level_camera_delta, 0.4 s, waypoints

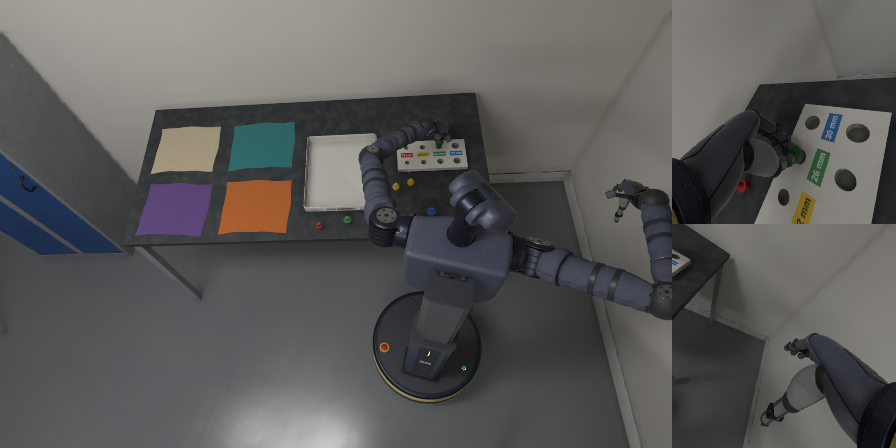R 798 1398 757, 0 100 0, 27 0 96, 96, tips 15 -12 123, 21 106 124, 4 106 125, -13 107 122, -28 104 102. L 300 1663 1255, 2 100 1, -66 2 -75, 4, tips 15 -36 125, 24 -55 126, 6 -55 125, -10 -43 56, -22 -42 51. Base. Camera 1734, -8 88 46, 100 9 0

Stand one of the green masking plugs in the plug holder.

R500500500 L500509500500500499496t502485495i497509497m500506497r500500500l501500500 B500500500
